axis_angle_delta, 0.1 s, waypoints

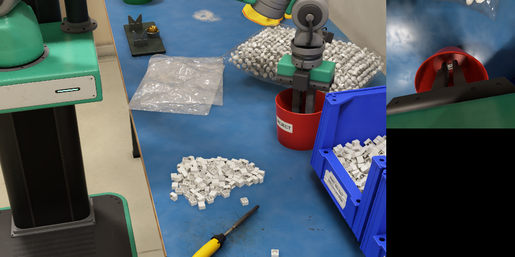R 302 604 39, 0 0 -100, 59 81 0, 13. Camera 1423 151 788, -83 16 -54, 20 98 -3

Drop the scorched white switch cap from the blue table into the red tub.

position: 0.0 0.0 0.0; rotation: -0.19 -0.65 0.73 0.4; gripper: 2.3
